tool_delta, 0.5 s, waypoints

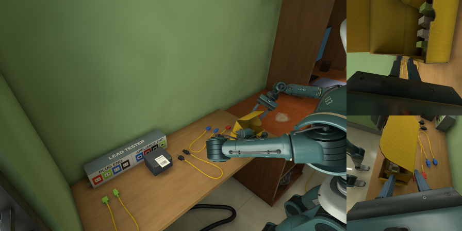R 446 663 962, -65 71 -29, -71 -42 56, 49. L 312 710 852, -15 38 91, 7 92 -38, 18. Base. Camera 814, -5 54 84, 100 9 0

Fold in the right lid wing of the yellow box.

R499475512490494488499 L500507504498500500502 B500500500
